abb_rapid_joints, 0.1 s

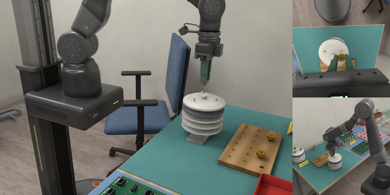R joints -19 32 93 0 56 -160, 511 86 191, 0 0 -100, 1 100 0, 22. Torso joints 509. Base. Camera 745 -754 480, -44 81 -39, 88 47 0
MoveAbsJ [-19.0,31.8,92.5,-0.3,55.6,-160.4], vmax, fine, tool0;
g_MoveTo 22.2;
Set_torso [508.8];
Set_base [0.0,0.0,0.0];

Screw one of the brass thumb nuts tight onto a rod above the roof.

MoveAbsJ [-19.3,31.3,93.5,-0.3,55.3,-161.2], vmax, fine, tool0;
g_MoveTo 0.0;
